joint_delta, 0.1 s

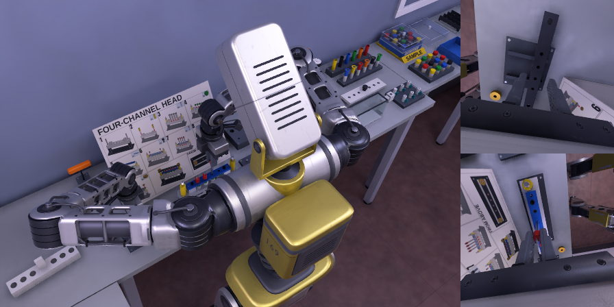R joints 96 16 -103 109 -88 77 0, 349 -5 182, 0 0 -100, -100 -3 0, 12. L joints 87 61 -118 114 76 -63 -32, 365 272 68, 0 0 -100, 100 3 0, 38. Torso joints 474. Base. Camera -383 428 1216, 54 -37 -76, -53 -84 3

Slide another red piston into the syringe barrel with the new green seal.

R490498492497488493501488 B500500500
